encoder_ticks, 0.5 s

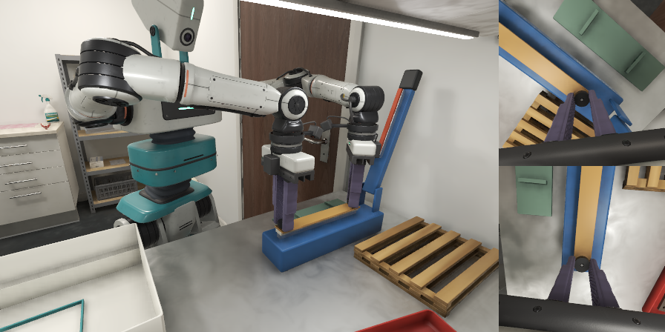R joints 104 17 -109 79 -74 79 -5, 516 -72 103, 0 0 -100, 89 -45 0, 25. L joints 100 13 -111 51 -70 82 -122, 608 134 103, 0 0 -100, -39 92 0, 25. Torso joints 373. Base. Camera 759 -511 398, -58 75 -31, 79 61 -1
3231,2240,812,2947,1208,2943,1994,25,3190,2192,783,2629,1250,2980,661,25,373,0,0,2048

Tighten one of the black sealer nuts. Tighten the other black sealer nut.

3237,2237,802,2945,1217,2937,2178,35,3182,2195,801,2628,1235,2987,477,36,373,0,0,2048
